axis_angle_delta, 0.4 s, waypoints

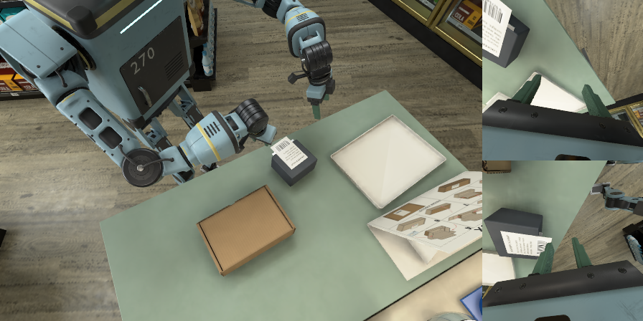R 449 25 913, -3 26 -97, -99 -12 0, 36. L 564 240 938, 26 4 -97, -13 99 1, 80. Base. Camera 713 -397 1703, -31 36 -88, 83 56 -7

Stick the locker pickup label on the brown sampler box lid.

right position: -0.1 1.9 -0.9; rotation: -0.29 -0.85 -0.43 18.9
left position: 0.0 0.0 0.0
base: 0.0 0.0 0.0
